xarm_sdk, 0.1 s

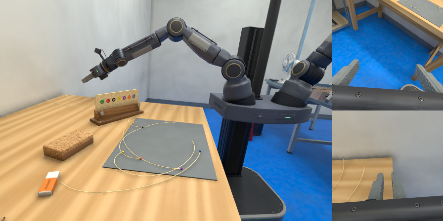R -65 -941 892, -12 -81 -57, -99 15 0, 15. L 407 76 938, 32 -73 -60, -88 -46 10, 110. Camera 963 -636 1077, -94 12 -31, 11 99 7
right.set_servo_cartesian([-64.5, -940.7, 892.1, 179.9, -55.2, -98.5])
right.set_gripper_position(116)
left.set_servo_cartesian([407.2, 76.2, 937.7, 170.9, -52.3, -55.3])
left.set_gripper_position(850)

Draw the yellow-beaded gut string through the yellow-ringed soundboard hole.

right.set_servo_cartesian([-70.0, -944.2, 911.1, 180.0, -55.2, -98.5])
left.set_servo_cartesian([407.3, 76.1, 937.6, 170.9, -52.4, -55.3])
